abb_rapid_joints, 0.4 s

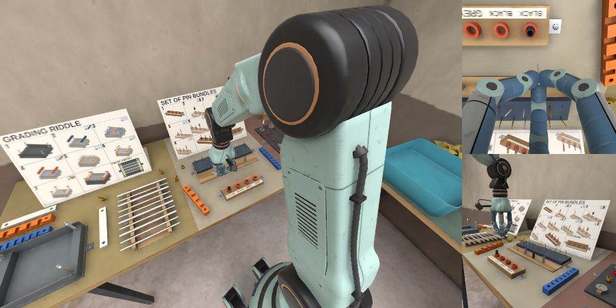R joints 11 8 116 3 46 -63, 391 -74 116, 1 1 -100, 64 76 1, 0, tips 0 -7 146, 7 4 147, -7 3 146. Torso joints 237. Base. Camera 38 160 638, 56 -44 -71, -62 -79 0
MoveAbsJ [10.8,8.3,115.5,3.1,46.2,-62.6], vmax, fine, tool0;
g_MoveTo 0.0;
Set_thumb [0.0,-7.2,146.0];
Set_index [6.5,3.7,146.5];
Set_middle [-6.6,3.3,146.3];
Set_torso [237.5];
Set_base [0.0,0.0,0.0];

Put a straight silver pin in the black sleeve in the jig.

MoveAbsJ [12.5,5.1,120.4,3.3,45.0,-64.5], vmax, fine, tool0;
Set_thumb [0.0,-2.5,143.5];
Set_index [-0.2,0.0,143.0];
Set_middle [0.4,1.3,143.3];
